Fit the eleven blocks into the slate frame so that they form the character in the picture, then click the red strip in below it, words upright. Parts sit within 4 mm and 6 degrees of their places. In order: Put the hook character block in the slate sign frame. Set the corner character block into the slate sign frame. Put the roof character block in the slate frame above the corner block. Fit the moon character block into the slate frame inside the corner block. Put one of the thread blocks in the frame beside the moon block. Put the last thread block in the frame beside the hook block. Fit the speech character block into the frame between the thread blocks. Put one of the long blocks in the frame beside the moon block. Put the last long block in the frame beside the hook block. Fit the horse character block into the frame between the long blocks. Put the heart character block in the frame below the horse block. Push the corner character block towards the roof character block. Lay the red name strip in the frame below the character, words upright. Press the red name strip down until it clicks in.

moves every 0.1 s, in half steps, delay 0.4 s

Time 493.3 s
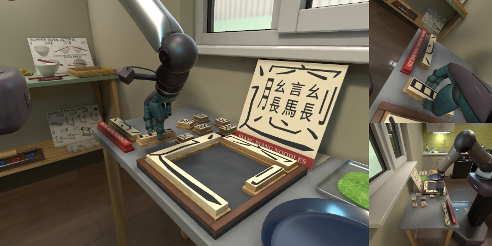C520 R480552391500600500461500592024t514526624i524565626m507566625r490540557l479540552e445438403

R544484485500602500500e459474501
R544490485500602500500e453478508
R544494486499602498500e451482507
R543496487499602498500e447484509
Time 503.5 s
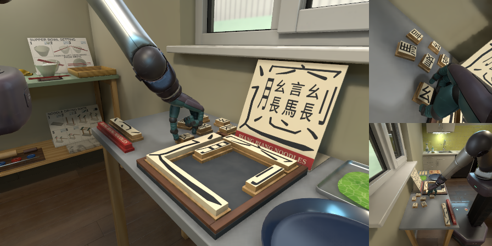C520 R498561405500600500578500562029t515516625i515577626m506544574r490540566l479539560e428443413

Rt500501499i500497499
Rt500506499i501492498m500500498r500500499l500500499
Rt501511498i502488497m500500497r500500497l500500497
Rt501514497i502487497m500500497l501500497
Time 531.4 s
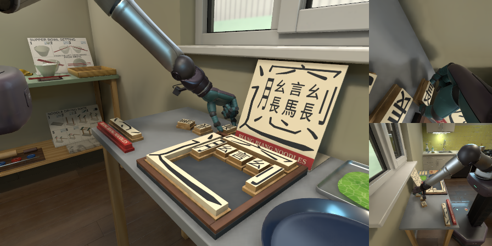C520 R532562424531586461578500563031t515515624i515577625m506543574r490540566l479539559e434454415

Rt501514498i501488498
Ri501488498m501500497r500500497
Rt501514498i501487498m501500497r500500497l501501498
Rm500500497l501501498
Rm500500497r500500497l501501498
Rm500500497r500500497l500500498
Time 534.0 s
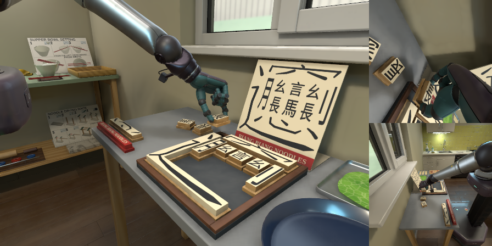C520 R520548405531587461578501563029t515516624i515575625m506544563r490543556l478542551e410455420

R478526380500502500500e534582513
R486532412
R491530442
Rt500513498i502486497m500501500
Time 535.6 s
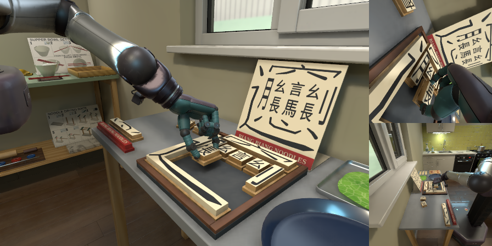C520 R510556368530587460579500561029t515516624i515575625m506545563r490543556l478542551e413480424

R514502511
R510500508
R507500506
hold
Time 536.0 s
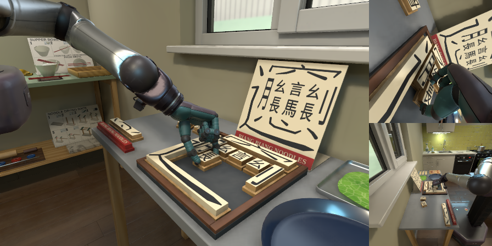C520 R511559370530586460579500561029t515516624i515575625m506545563r490543556l478542551e412483424

hold
hold
Rt501511499i501491499
Rt500504500i500497500
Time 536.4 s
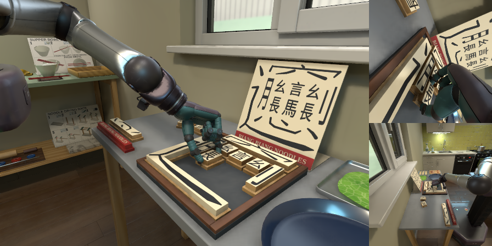C520 R513560371530587460579500561029t514515624i515574625m506545563r490543556l478542551e413482424

Rt500499500i500501500
Rt500497500i500503500
Rt500497500i500504500
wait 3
R501496497
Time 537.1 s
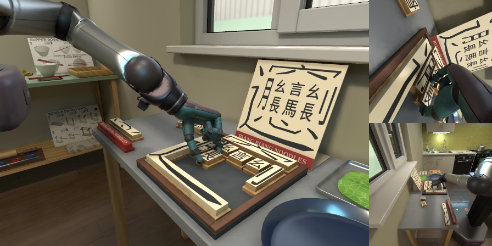C520 R513560372530587460579500561034t514512624i515577625m506545563r490543556l478542551e413482424

R501488497
R500474500502502499500t500497500i500505500m500499502r500499501l500499501
R499456516505502502500i500505500m500499505r500500503l500498504
R500444539510500507500t501498500m500500506r500499505l500499503e498406496
R500446577517500514500i500502500m500500506r500499503l501498503e506380484
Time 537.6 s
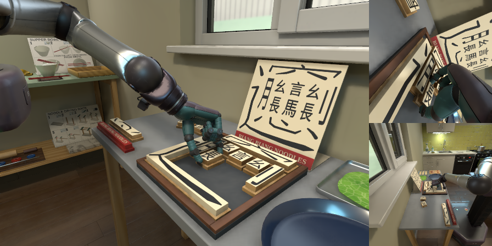C520 R513559372530587460579500561036t514511624i515579625m506545563r490543556l478542551e413482424

R501458607524500520500m500500506r500498506l501499504e510370478
R501472632530500523500m500499505l501499504e517374470
R500482645534500526500r500499505e527390468
R499494652537500527500r500500502
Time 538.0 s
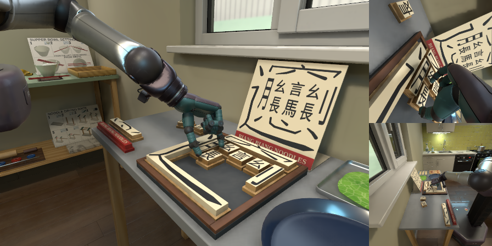C520 R513553376529588463579500561040t514509624i515584625m506545568r490542560l478540554e413470423

R499502652537500527500l500500501
R500518641533500524500e542466481
R501530623530498522500e541496493
R499536590523498516500
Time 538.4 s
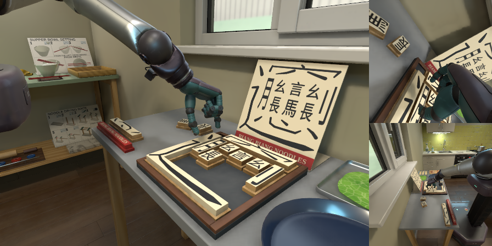C520 R512549397516596478580500561040t515509624i515584625m506544574r490540565l479539559e416451419

R500532557
R498522529509500505500
hold
hold
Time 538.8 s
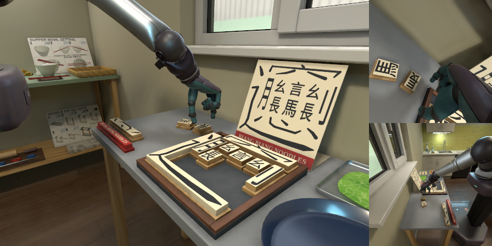C520 R512553420503600495579500561040t515509624i515584625m506544574r490541566l479539559e423448417

hold
hold
R501506497
R501516497
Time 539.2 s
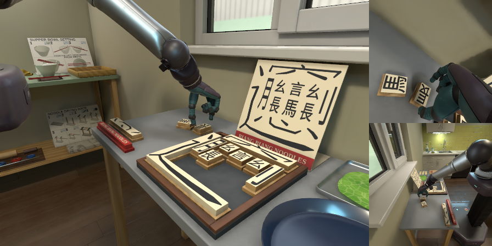C520 R512557426500600500579500561040t515509624i515584625m506544574r490541566l479539559e424450417

R501524497
R501528497t500505500i500495500
R501524497
R501518497i500495500
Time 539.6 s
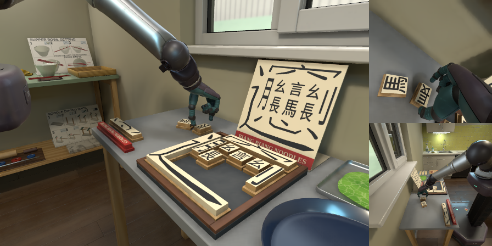C520 R512558426500600500579500561040t515509624i515584625m506544574r490541566l479539559e425451417

Rt500504500i500495500
Ri500495500
Rt500503500i500495500
Rt500501500i500498500
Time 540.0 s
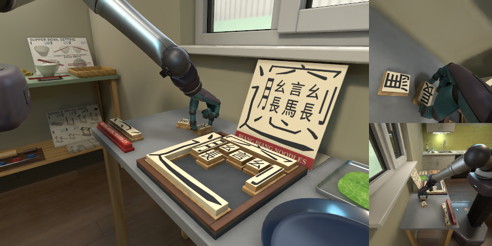C520 R512562426500600500579500561033t515513624i515580625m506544574r490541566l479539559e426454418

Rt500506499i501494499m500500499r500500499l500500499
Rt501511499i502489499m500500497r500500497l501500497
Rt501513498i502488498
Rt501514498i501487498m500500497r500500497l501501497
Ri501487498m500500497r500500497l501501497
Rm500500497
R499498498m500500497r500500497l500500498
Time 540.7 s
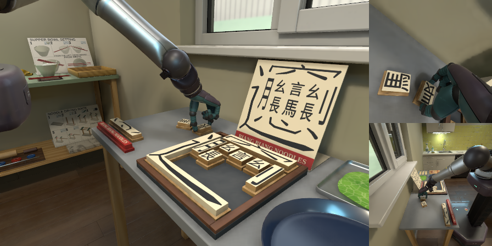C520 R512562426500600500579500561029t515516624i516575625m506544572r490541564l479539558e426454418

R499488498m500500497l500500498
R500476496500498500500m500500497r500501497
R500458487500488500500e502472490
R504444474500474500500m500500497l500501499e513468485
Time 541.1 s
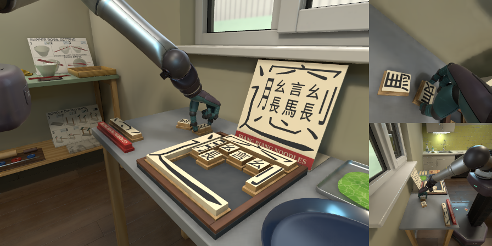C520 R512562426500600500579500561028t515516624i515575625m506544568r490540561l479540554e426454418

R508438455500450500500m500501498r499501498e537470479
R511440438500430500500e565476473
R512448424501414502500e588486466
R513458417501404502500r500501499l500501499e603498462
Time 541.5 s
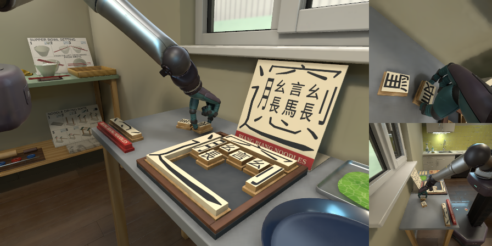C520 R512558425500600500577500564028t515516624i515575625m507544565r490541558l479540552e426451417

R514468415501400502500e609512459
R513478413501398502500
R514488410501398502500
R514494410501398502500
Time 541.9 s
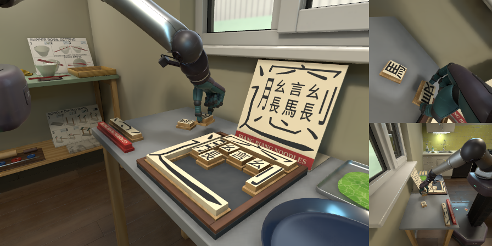C520 R514549416501600500548500588029t515516624i515575625m506545563r490542556l478541552e437448412

R514498410501398502500
R514498410501398502500
R514500410501398502500
R513500413501398502500e565534455
